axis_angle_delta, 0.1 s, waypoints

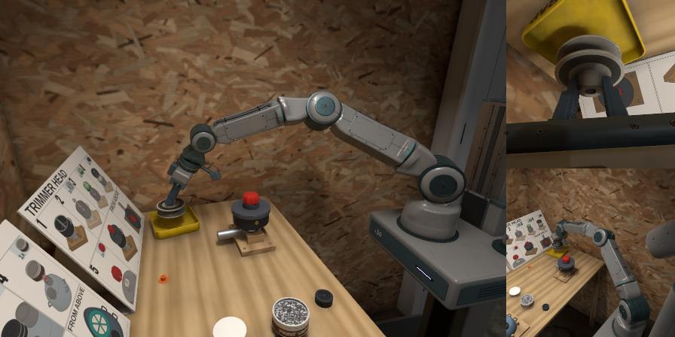R 812 -216 937, 47 -13 -87, 27 96 0, 28. Base. Camera 742 654 1341, -20 -92 -34, -98 21 0

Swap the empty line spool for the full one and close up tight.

position: 0.0 0.0 -2.0; gripper: 0.0
base: 0.0 0.0 0.0
